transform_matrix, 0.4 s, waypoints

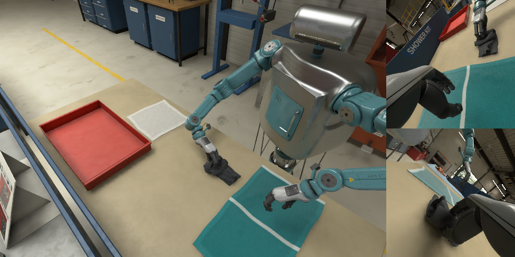R 459 8 839, -7 39 -92, -17 90 40, 19, tips 16 34 121, 21 67 124, 4 70 124. L 354 334 936, 0 0 -100, -93 38 0, 36, tips 15 -21 124, 21 -72 125, 4 -72 125. Base. Camera 777 611 1675, -25 -70 -67, -94 33 1
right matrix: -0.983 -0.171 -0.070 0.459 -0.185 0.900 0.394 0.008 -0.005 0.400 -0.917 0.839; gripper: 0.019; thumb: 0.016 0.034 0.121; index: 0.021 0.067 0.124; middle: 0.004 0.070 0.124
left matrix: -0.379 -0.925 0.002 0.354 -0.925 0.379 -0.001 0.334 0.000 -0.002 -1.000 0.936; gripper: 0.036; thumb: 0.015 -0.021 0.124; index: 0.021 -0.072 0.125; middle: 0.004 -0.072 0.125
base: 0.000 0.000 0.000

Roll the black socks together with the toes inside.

right matrix: -0.983 -0.164 -0.083 0.457 -0.184 0.874 0.450 0.016 -0.001 0.457 -0.889 0.834; gripper: 0.001; thumb: 0.017 0.043 0.119; index: 0.020 0.058 0.123; middle: 0.004 0.063 0.124
left matrix: -0.379 -0.925 0.002 0.354 -0.925 0.379 0.000 0.334 0.000 -0.002 -1.000 0.936; middle: 0.004 -0.073 0.125
